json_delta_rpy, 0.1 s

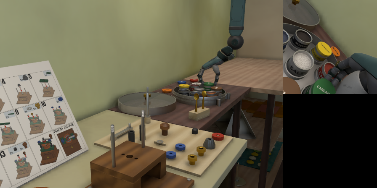R 516 64 927, 0 0 -100, 99 11 0, 45, tips 15 16 124, 24 76 125, 5 75 125. Base. Camera 160 1484 1250, 45 -86 -26, -89 -46 -1

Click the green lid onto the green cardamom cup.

{"arm": {"position": {"x": 0.5, "y": 0.0, "z": -2.0}, "grip": 0.46, "thumb": {"thumb_x": -0.5, "thumb_y": -7.6, "thumb_z": 1.0}, "index": {"index_x": 0.4, "index_y": 4.8, "index_z": 0.6}, "middle": {"middle_x": 0.0, "middle_y": 4.3, "middle_z": 0.7}}}
